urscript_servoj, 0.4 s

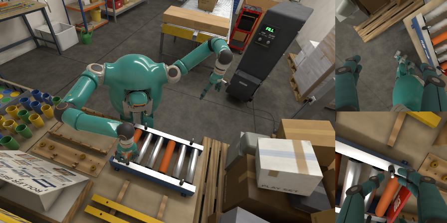R joints 97 43 -67 87 -90 97 -21, 507 -85 143, 2 -4 -100, -6 -100 4, 28, tips 0 -23 146, 12 22 147, -12 22 146. L joints 62 133 -28 117 -47 99 -43, 253 418 337, 0 0 -100, 45 -89 0, 126, tips 0 75 145, 12 -74 147, -12 -74 147. Torso joints 469. Base. Camera 891 -52 930, -64 23 -73, 20 97 12
servoj([1.6913, 0.7490, -1.1742, 1.5253, -1.5640, 1.6896, -0.3735]) # right
rq_move(199) # right
set_thumb([0.000, -0.023, 0.146]) # right
set_index([0.012, 0.022, 0.147]) # right
set_middle([-0.012, 0.022, 0.146]) # right
servoj([1.0886, 2.3219, -0.4917, 2.0400, -0.8200, 1.7273, -0.7540]) # left
rq_move(0) # left
set_thumb([0.000, 0.075, 0.145]) # left
set_index([0.012, -0.074, 0.147]) # left
set_middle([-0.012, -0.074, 0.147]) # left
set_torso([0.469])
set_base([0.000, 0.000, 0.0000])

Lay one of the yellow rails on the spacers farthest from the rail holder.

servoj([1.7691, 0.7558, -1.1364, 1.4887, -1.5024, 1.7669, -0.3856]) # right
